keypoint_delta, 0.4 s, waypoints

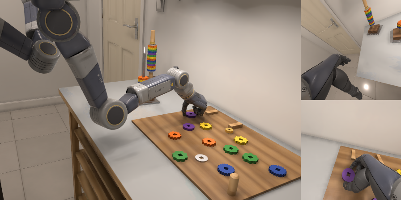R 202 477 1074, -8 93 35, 97 0 23, 29, tips 16 14 124, 15 74 125, 6 44 74, -10 40 65, -21 39 59. L -411 261 1269, 0 100 0, -41 0 -91, 96, tips 15 12 123, 21 -106 124, 4 -106 125, -13 -107 122, -28 -104 102. Base. Camera 501, 2 37 93, 100 -5 0

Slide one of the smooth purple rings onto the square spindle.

R500495500518500504482500496t500518497i501486497m500500495r500500495l502500496 L500500500 B500500500
